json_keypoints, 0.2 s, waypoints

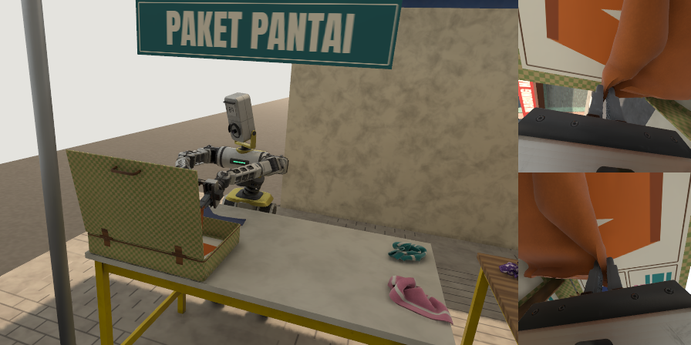R 801 -68 273, 96 1 -27, 27 0 96, 9. L 800 126 272, 96 1 -27, -27 0 -96, 7. Base. Camera 1964 747 808, -91 -31 -28, -34 94 6
{"right": {"points": [685.7, -70.0, 304.5, 797.5, -68.4, 258.5, 805.3, -68.4, 286.8]}, "left": {"points": [684.2, 124.7, 304.3, 796.1, 125.5, 259.0, 803.4, 125.6, 285.2]}, "base": [0.0, 0.0, 0.000]}

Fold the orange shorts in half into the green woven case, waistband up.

{"right": {"points": [688.7, -69.6, 299.7, 801.3, -68.2, 256.5, 807.8, -68.2, 280.7]}, "left": {"points": [687.0, 124.8, 299.3, 799.5, 125.8, 255.4, 806.3, 125.7, 280.6]}, "base": [0.2, 0.0, 0.000]}
